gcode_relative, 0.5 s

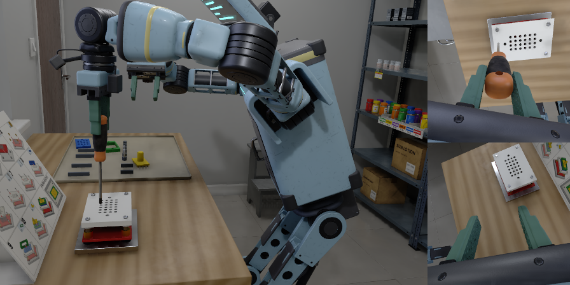R 451 123 310, -2 67 -74, 100 2 -1, 52. L 501 436 288, 1 0 -100, -16 -99 0, 33. Base. Camera 288 1273 491, -4 -96 -26, -100 3 5

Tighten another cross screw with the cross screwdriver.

T2 G91 G1 X-25.6 Y-5.4 Z-1.4 A-0.5 B0.1 C57.3 S0.1
